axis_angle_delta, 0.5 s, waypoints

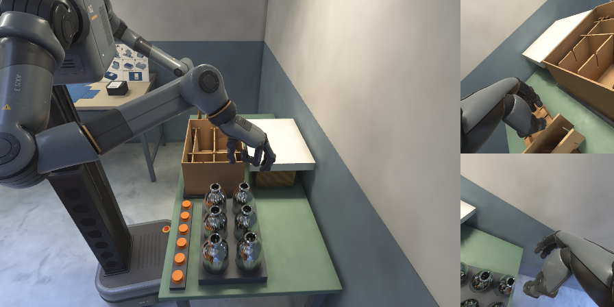R 477 -403 446, -1 0 -100, 90 -44 0, 62, tips 17 8 123, 27 86 125, 6 86 124, -13 40 67. L 461 386 229, -1 -1 -100, -93 37 0, 22, tips 17 -28 123, 25 -66 125, 6 -66 125, -13 -40 66. Base. Camera 333 -850 832, 17 77 -61, 98 -21 1

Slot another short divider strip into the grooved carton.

right position: 0.0 0.0 0.0; thumb: 0.0 0.0 0.0; index: 0.0 0.0 0.0; middle: 0.0 0.0 0.0; ring: 0.0 0.0 0.0
left position: 0.8 5.6 -2.3; rotation: 0.05 0.00 1.00 12.8; gripper: 2.2; thumb: 0.0 0.0 0.0; index: 0.0 0.0 0.0; middle: 0.0 0.0 0.0; ring: 0.0 0.0 -0.1
base: 0.0 0.0 0.0
